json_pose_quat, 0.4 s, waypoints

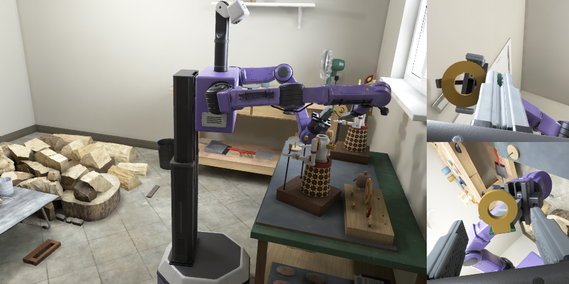R 615 -89 405, -25 85 -47, -26 -52 -81, 74. L 559 -19 380, 34 -48 81, -93 -8 35, 5. Base. Camera 193 -1574 750, -10 93 -34, 99 11 3
{"right": {"position": [0.615, -0.089, 0.405], "rotation": [0.486, -0.855, 0.053, 0.174], "gripper": 0.074}, "left": {"position": [0.559, -0.019, 0.380], "rotation": [0.678, 0.305, -0.046, 0.667], "gripper": 0.005}, "base": [0.000, 0.000, 0.000]}

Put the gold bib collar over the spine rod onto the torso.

{"right": {"position": [0.602, -0.044, 0.380], "rotation": [0.479, -0.859, 0.054, 0.172], "gripper": 0.072}, "left": {"gripper": 0.000}}
